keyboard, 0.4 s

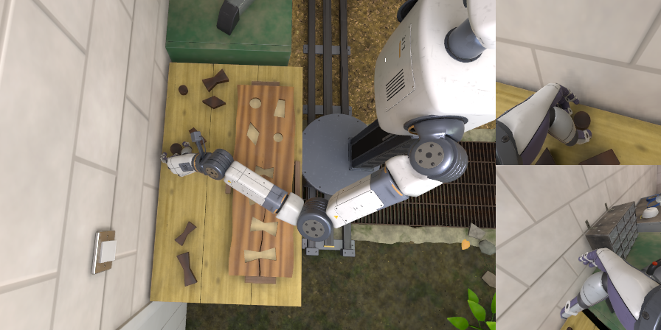R -30 694 626, -83 45 -33, -38 -1 93, 96, tips 15 -12 123, 21 106 124, 4 106 125, -13 107 122, -28 104 102. L -240 1077 240, -32 74 59, 88 0 48, 40, tips 15 -9 124, 15 -84 125, 6 -44 75, -10 -40 66, -22 -39 60. Base. Camera 1974, 1 98 17, 100 -1 0

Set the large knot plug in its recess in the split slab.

L> d1 f5 w4 i1
